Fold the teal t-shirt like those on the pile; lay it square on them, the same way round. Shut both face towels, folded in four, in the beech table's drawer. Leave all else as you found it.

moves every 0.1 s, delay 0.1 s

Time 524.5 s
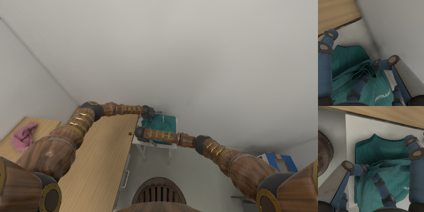C552 R470754363504594534571474565002t500486675i615500677m501507673r373500672e561657305 L476754419504590544477458588000t500511673i615500677m495491671r377500675e414622335 E500552

R494506499 L494507499
R497503499 L496504499
hold
hold
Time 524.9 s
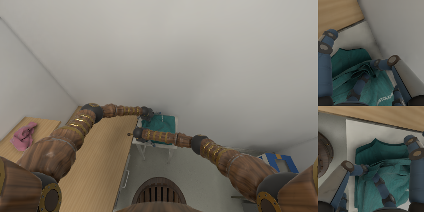C552 R468757363504594534571473565002t500486675i615500677m501507673r373500672e558657305 L473757419505590544477458588000t500511673i615500677m495491671r377500675e414624334 E500552

R501499499
hold
hold
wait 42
R500501498 L500500499
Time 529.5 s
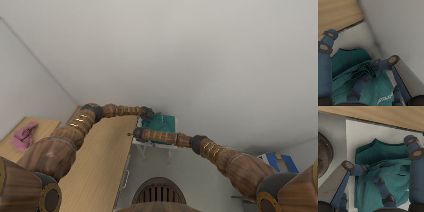C552 R467757363504594534571474565002t500486675i615500677m501507673r373500672e558657305 L473757419504590544477458588000t500511673i615500677m495491671r377500675e414624334 E500552

R498502499 L499501499
R497503499 L498502499
R497504499e494497504 L497502500
R497505499e494497504 L497502500
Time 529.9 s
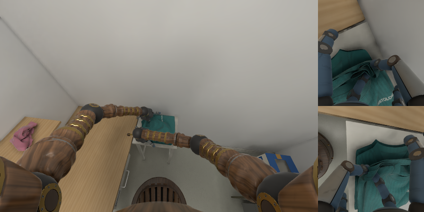C552 R466759363504594534571474565002t500486675i615500677m501507673r373500672e556657305 L472758419504590544477458588000t500511673i615500677m495491671r377500675e414624333 E500552

R497504499e494498503 L497502500
R497504498e494499501 L497502499e507499503
R497504499e494498501 L497502499e508499503
R498503499 L498501500e507501501
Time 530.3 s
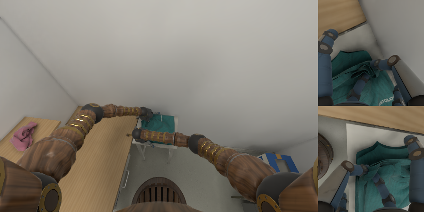C552 R465761363504594534571473565002t500486675i615500677m501507673r373500672e554656306 L471759419504590544477458588000t500511673i615500677m495491671r377500675e415624334 E500552

R498502499 L498501499499501500500e505503500
R499502498 L499500499
hold
hold
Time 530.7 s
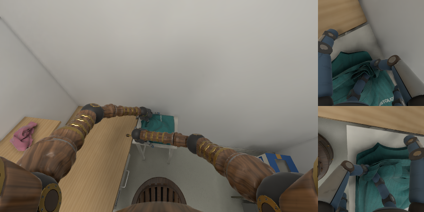C552 R464762363504594534571473565002t500486675i615500677m501507673r373500672e552656306 L470760420505590543478459588000t500511673i615500677m495491671r377500675e415624334 E500552

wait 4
R500499499 L500499500
R499499498t500517489m499475481
Rt500515490m499478483
R499500497500500501500t500514491m499480485 L500498499t500486490m505521485
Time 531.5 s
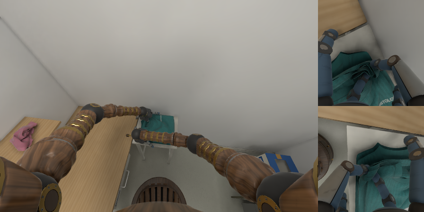C552 R464762363504594534571473565002t500486675i615500677m501507673r373500672e552656306 L470760420505590543478459588000t500511673i615500677m495491671r377500675e415624334 E500552

R499500497t500510495i508500496m499487491r495500497 L500498500t500488492m505518488r494500496
R499500497t500499500i517500491m499502500r491500494 Lt500489493m506517489r494500497
R499500497t500491504i529500481m499514505r484500487 L500499500t500494496i508500496m506510494
R499500497m499514506 L500498500t500505502i520500489m506496502r489500492
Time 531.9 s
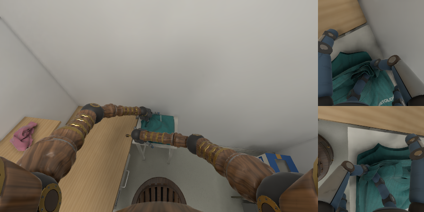C552 R463762363503594534571474565003t500486675i622500674m501509674r369500670e551656306 L469760420505590543478459588001t500511674i615500677m494491672r376500674e415624334 E500552

R499499498t500486504i514500489m499519505r491500492 Lt500512505i520500489m506486507r485500489
R500499498t500493501i506500495r492500493 Lt500513505i521500486m506484508
Rt500496500m500506500 Lt500511504i515500489m503484507r488500490
R501499499m500501500r493500494 L501499499t500504501r492500493
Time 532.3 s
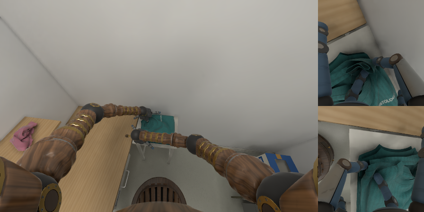C552 R462762362503594534571474565034t500473679i645500659m500526679r361500664e551656306 L469760420505590543478459588021t500521678i636500666m500481677r362500664e415624334 E500552

Rr497500497
Rm500499500r495500496 L501499498m500496501
Rr495500496 Lt500499500i502500498
Rr495500496
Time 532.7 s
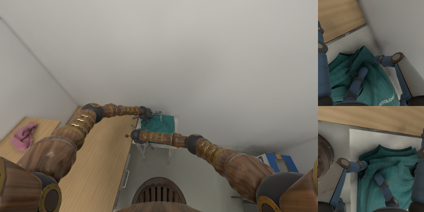C552 R462762362503594534571474565035t500473679i646500658m500527679r359500662e551656306 L469760421505590543478459588033t500526679i644500659m501473680r354500658e415624334 E500552

L501499498m499498500
R502499499r499500499 L502499498i503500497m499499500
hold
Rr498500498 L501499498m500500501
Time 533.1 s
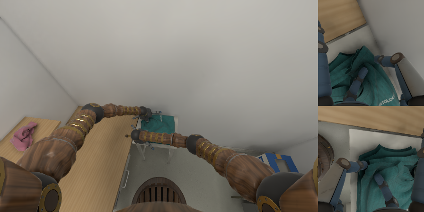C552 R462762362503594534571474565034t500473679i646500658m500527679r355500659e551656306 L469760420505590543478459588032t500525679i644500660m500473679r354500657e415624334 E500552

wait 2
Lm500501500
R501500499 L501499498500500501500
R501501499 L501500498501501502500
R500502499 L500500499
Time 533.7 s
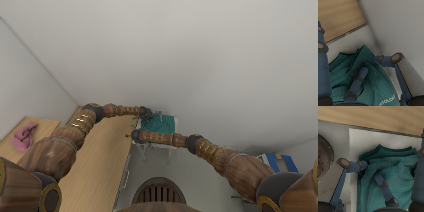C552 R462763362503594534571474565034t500473679i646500658m500527679r356500659e551656306 L469760420505590543478459588030t500525679i644500660m500475679r354500657e415624334 E500552

R500502498 L500500499501502501500m500499500
R500502498 L499500499501502502500
R500503498 L499500499501502502500m500499500
R499503498 L500500500501503502500m500499500
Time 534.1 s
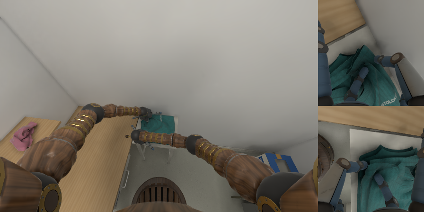C552 R462764362503594534571474565034t500473679i646500658m500527679r356500659e550656305 L469760420504590544482457588030t500525679i644500660m500476679r354500657e416624334 E500552

L500500500501503502500
R499500498 L499500500501502501500
R498500498 L498499500501501501500
R498500498 L498499500501501501500
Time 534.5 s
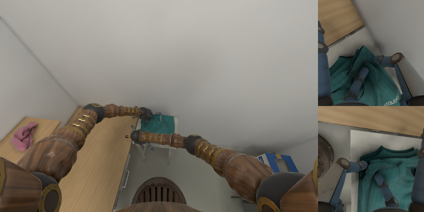C552 R461765361503594534571474565034t500473679i646500658m500527679r356500659e549656305 L468761421503589545486456588030t500525679i644500660m499476678r354500657e416624334 E500552

R498500497 L499499500501502501500m502499501
R498500497m500499500 L498499500502502502500
R497500497t500500501 L498499501
R497500497 L498500501501501501500
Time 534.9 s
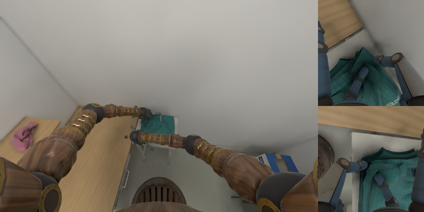C552 R460765361503594534571474565035t500473679i646500658m500527679r356500659e548656305 L467761422503588547489454588030t500525679i644500660m500475679r354500657e416624334 E500552

R497499496m500498499 L497499502501502501500m501499500
R496499496 L497499501502502501500
R496500496t500499500 L497499501502501502500
R497500497 L498499501501501502500e502507496
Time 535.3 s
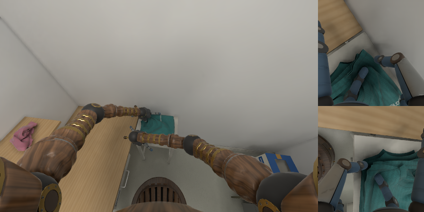C552 R458765360503594534571474565033t500474679i646500658m500527679r356500659e546656305 L466761423503588548491452588030t500525679i644500660m500475679r354500657e415624334 E500552

R497499497t500498500e495497504 L497499501501502501500e500508494
R496499497 L497500500e501506496
R496499497 L497499501502501501500
R497499496 L497499501
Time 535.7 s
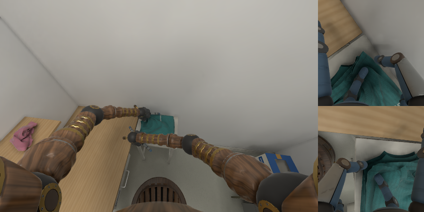C552 R456765359503594534571474565035t500473679i646500658m500527679r356500659e544655306 L464761424502587549494451587031t500525679i644500660m500475679r354500657e414626332 E500552

R497499497t500501500 L497499501
R497499497 L498499501
R497499498m500498499 L498499500m501500500
R497499498 L497499500m501500500
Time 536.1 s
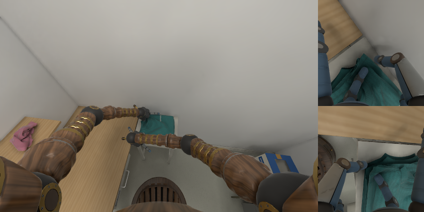C552 R455765358503594534571474565034t500473679i646500658m500527679r356500659e543655305 L463761425502586550495450586031t500525679i644500660m500475679r354500657e414627332 E500552

R497499497 L497499500
R497499497 L498499500
R497499498 L498498500
R497499498 L498498500
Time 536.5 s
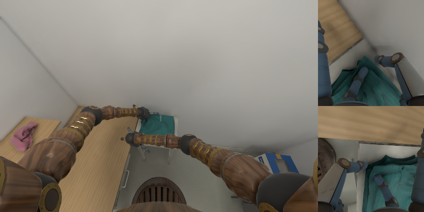C552 R453765357503594534571474565034t500473679i646500658m499527679r356500659e541655305 L462761425502586550495450586030t500525679i644500660m501475679r354500657e414626332 E500552

R498499497m501499500 L498499499
R498499497 L498499499m499500500
R498499498m502499500 L498499499
R498499498m502498499 L498499499
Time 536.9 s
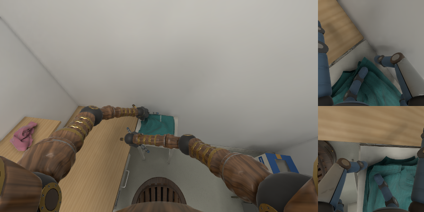C552 R452765356503594534571474565034t500473679i646500658m499527679r356500659e540655305 L460761426502586550495450586030t500525679i644500660m501475679r354500657e413626332 E500552

R498499498 L498499499
R498499498
R498499498 L499498499
R499499498 L499498499
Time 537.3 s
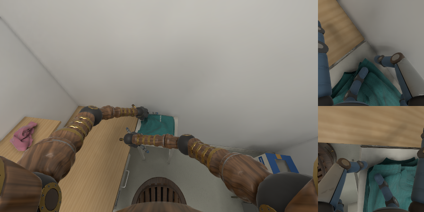C552 R450765356503594534571474565034t500473679i646500658m500527679r356500659e539654305 L459761426502586550495450586030t500525679i644500660m500475679r354500657e413626332 E500552

hold
hold
hold
hold
Rm500498499
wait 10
Rm501499500
hold
hold
R500491498 L499492497
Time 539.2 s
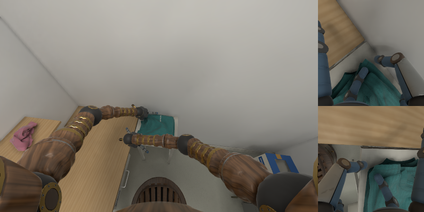C552 R450765356503594534571474565034t500473679i646500658m500527679r356500659e538654305 L459761426502586550495450586030t500525679i644500660m500475679r354500657e412626332 E500552

R498482496 L498484496
R498478494e505497506 L496481495
R498479494m499500500e505497507 L496481493
R498480493500499500500e503498505 L494481493499500500500
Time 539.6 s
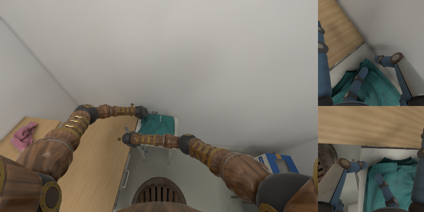C552 R449759354503594534571474565033t500473679i646500658m501526679r356500659e541654306 L458756425502586551495450586030t500525679i644500660m500475679r354500657e407623332 E500552

R499483491499499499500m499501500 L493483492498500500500
R499484490498498499500 L490483492497500500500
R498485488497497500500 L489483490497500500500
R497485485496497500500 L486483490497500500500
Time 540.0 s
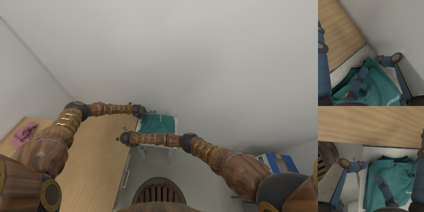C552 R448752352503594533570474566033t500473679i646500658m500526679r356500659e543654307 L455749422502587549495451587030t500525679i644500660m500475679r354500657e399617332 E500552

R497485484496497499500 L484484489496500500500
R497486482496497499500 L481484489496500500500
R498487481497498499500e500498503 L479485488496500500500e481488495
R498488480497498499500e499498503 L478487487496500500500e478495489
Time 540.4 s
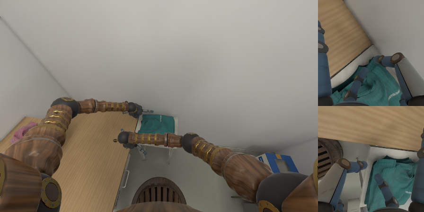C552 R446745344502596527566478572034t500473679i646500658m500527679r356500659e545654307 L447741418502590544495456589030t500525679i644500660m500475679r354500657e389609331 E500552

R497489479496497499500e499499501 L477488487496500500500e480493491
R497492477496497499500e498501499 L476489488496500500500e483488494
R498493477497497500500e498501498 L476491488496499500500e485487495
R498495478497498500500e498501498 L476493488497499500500
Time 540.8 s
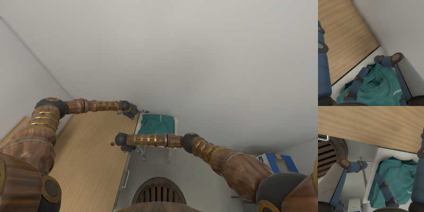C552 R445741336502597523563481575034t500473679i646500658m500527679r356500659e546654307 L438737413502592540495460592030t500525679i644500660m500475679r354500657e379605327 E500552

R499496479497498499500 L477495487497500500500
R498497479498498499500 L477496488497500500500e486497490
R498498482498498500500 L481496490497500500500e487505486
R500499488 L489498493
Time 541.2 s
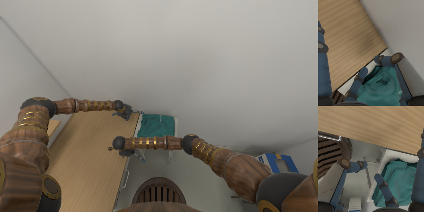C552 R443739326502598519560484578034t500473679i646500658m500527679r356500659e545656305 L426734407502594535494465593030t500525679i644500660m500475679r354500657e371601323 E500552

hold
hold
hold
hold
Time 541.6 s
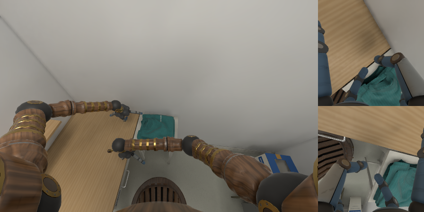C552 R443739323501598518559485579034t500473679i646500658m500527679r356500659e546656305 L423734406502594534494466594030t500525679i644500660m500475679r354500657e369602320 E500552

hold
hold
L500498499
hold
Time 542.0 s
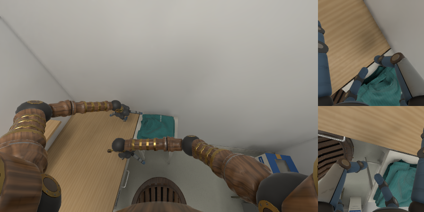C552 R443739323501598518559485579034t500473679i646500658m500527679r356500659e546656304 L423734406502594534494466594030t500525679i644500660m500475679r354500657e369602320 E500552

hold
hold
R504499505499500500500
R508500511
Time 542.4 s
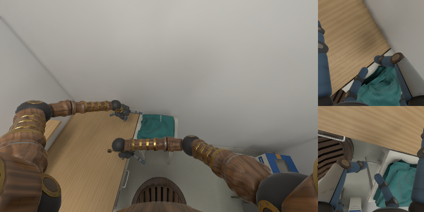C552 R443739323501598517559485579034t500473679i646500658m500527679r356500659e546656304 L423734406502594534494466594030t500525679i644500660m500475679r354500657e369602320 E500552

R510500514499500500500
R510500514499500500500
R511500516499500499500
R511501517498500499500e504495509
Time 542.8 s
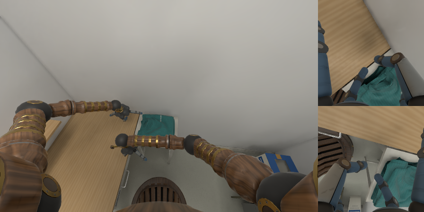C552 R447740330502599516559486579034t500473679i646500658m500527679r356500659e548656305 L423734406502594534494466594030t500525679i644500660m500475679r354500657e369602320 E500552

R511502517e504494510
R511502518499500500500
R511502519498500500500
R512503520498500500500
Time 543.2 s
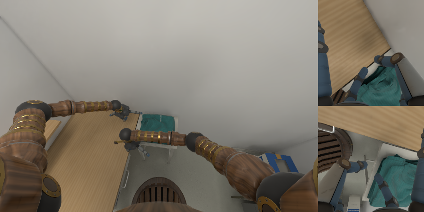C552 R451741338502599513559488580034t500473679i646500658m500527679r356500659e551654308 L423734406502594534494466594030t500525679i644500660m500475679r354500657e369602320 E500552

R512504520498500499500
R511504520498501499500
R510504521498501500500e499492510 L501499499
R510505521e499492511
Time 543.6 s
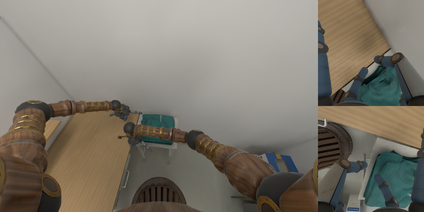C552 R455743346504599510560490580034t500473679i646500658m500527679r356500659e552653311 L422734406502594534494466594030t500525679i644500660m500475679r354500657e369602320 E500552

R511505522499500500500
R510505522498500500500
R509504522498500500500
R508505521498500500500
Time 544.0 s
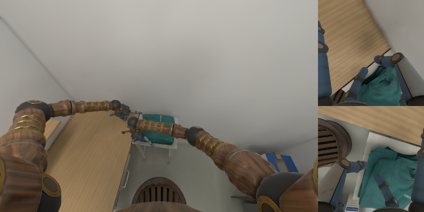C552 R460745357504600506560493580034t500473679i646500658m500527679r356500659e552650314 L423734406502594534494466594030t500525679i644500660m500475679r354500657e369602320 E500552

R508506522
R509506524
R508507524501500500500e490489510
R507508523
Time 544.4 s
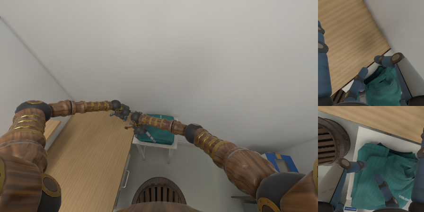C552 R463749368504600505560494580034t500473679i646500658m500527679r356500659e549647317 L423734406502594534494466594030t500525679i644500660m500475679r354500657e369602320 E500552

R507508520
R506509517
R505510511
R504510507
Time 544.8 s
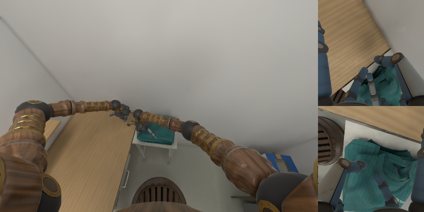C552 R466753376504600505560493580034t500473679i646500658m500527679r356500659e545643320 L423734406502594534494466594030t500525679i644500660m500475679r354500657e369602320 E500552

R502512503
R502514502
R502515500
R502514500
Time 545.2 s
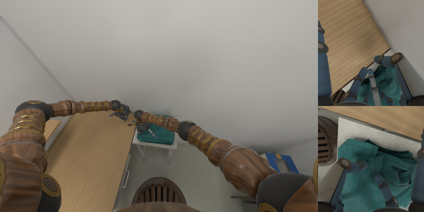C552 R466760379504600505560493580034t500473679i646500658m500527679r356500659e540643319 L423734406502594534494466594030t500525679i644500660m500475679r354500657e369602320 E500552

R502509499
hold
hold
Rt500499500
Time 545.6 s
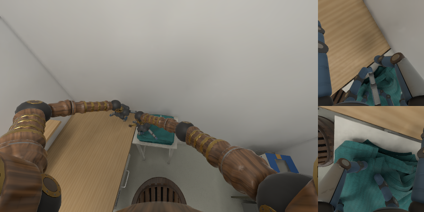C552 R466763379504600505560493580033t500474679i646500658m500527679r356500659e536643318 L423734406502594534494466594030t500525679i644500660m500475679r354500657e369602320 E500552

R501499498
R500499497
R500499496
R500499495
